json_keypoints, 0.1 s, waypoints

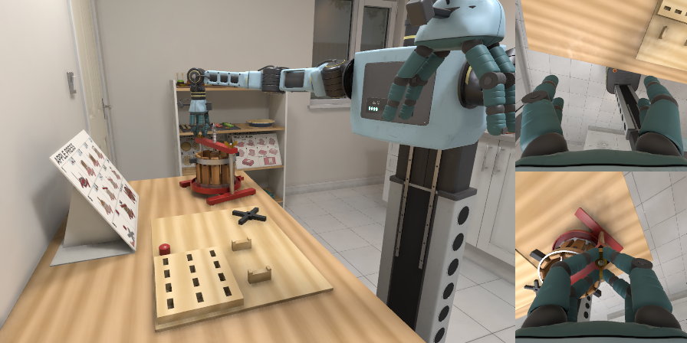R 354 -713 998, 0 0 -100, -67 -74 0, 0, tips 18 -7 130, 19 7 130, -19 7 130, -19 -7 130. L 409 290 1167, 0 0 -100, 0 -100 0, 112, tips 19 66 131, 19 -66 131, -19 -66 131, -19 66 131. Base. Camera 814 512 1212, -49 -82 -28, -86 51 0
{"right": {"points": [353.9, -713.5, 1117.7, 360.7, -705.5, 997.7, 347.3, -720.4, 997.7], "thumb": [18.1, -6.9, 129.8], "index": [18.6, 6.6, 130.3], "middle": [-18.6, 6.6, 130.1], "ring": [-18.6, -7.1, 130.0]}, "left": {"points": [409.4, 290.3, 1287.0, 409.3, 224.6, 1166.9, 409.3, 356.3, 1167.1], "thumb": [18.6, 66.1, 131.0], "index": [18.6, -66.1, 131.1], "middle": [-18.6, -66.1, 131.1], "ring": [-18.6, 66.1, 131.0]}, "base": [0.0, 0.0, 0.000]}

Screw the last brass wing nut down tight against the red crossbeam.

{"right": {"points": [353.7, -713.7, 1118.5, 362.1, -707.6, 998.5, 345.4, -718.5, 998.5], "thumb": [18.2, 18.3, 113.2], "index": [18.6, -31.4, 99.6], "middle": [-18.6, -29.7, 100.5], "ring": [-18.6, 29.8, 100.3]}, "left": {"points": [409.8, 290.4, 1286.8, 409.8, 224.7, 1166.7, 409.8, 356.4, 1166.8]}, "base": [-0.5, -0.4, 0.000]}
